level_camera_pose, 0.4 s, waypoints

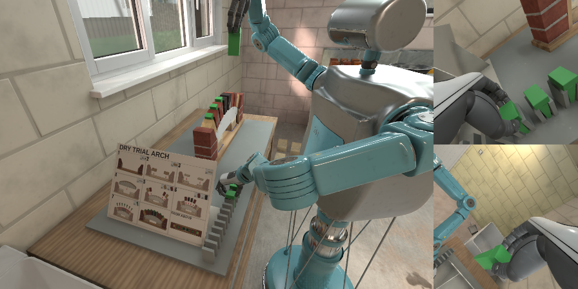R 57 31 759, -23 96 -16, -24 -22 -95, 25, tips 15 26 125, 21 66 125, 4 67 125. L 44 610 658, 5 99 14, 95 -1 -32, 30, tips 15 -24 124, 20 -69 125, 4 -70 125. Base. Camera 709, -1 50 86, 100 2 0
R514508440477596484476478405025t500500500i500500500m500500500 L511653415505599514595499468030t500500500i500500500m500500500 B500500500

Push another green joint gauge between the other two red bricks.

R514508440477596484476478405010t501517496i500490497m500494498 L511635415505599515594500467015t502474493i500517496m500508498 B500499500
